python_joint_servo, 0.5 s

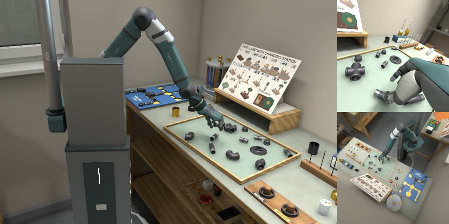R joints 102 30 123 -16 35, -26 -536 77, 30 -25 -92, -64 -77 0, 19, tips 15 23 124, 15 70 125, 6 44 75. Torso joints 664. Base. Camera -1307 -174 743, 91 -10 -41, -9 -100 3
arm.servo_j([1.788, 0.528, 2.141, -0.273, 0.611])
arm.gripper.move(0.019)
arm.move_thumb(0.015, 0.023, 0.124)
arm.move_index(0.015, 0.070, 0.125)
arm.move_middle(0.006, 0.044, 0.075)
torso.move(0.664)
base.move(0.000, 0.000, 0.000)

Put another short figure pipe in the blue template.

arm.servo_j([1.774, 0.645, 2.132, -0.378, 0.613])
arm.gripper.move(0.018)
arm.move_thumb(0.015, 0.024, 0.124)
arm.move_index(0.015, 0.071, 0.125)
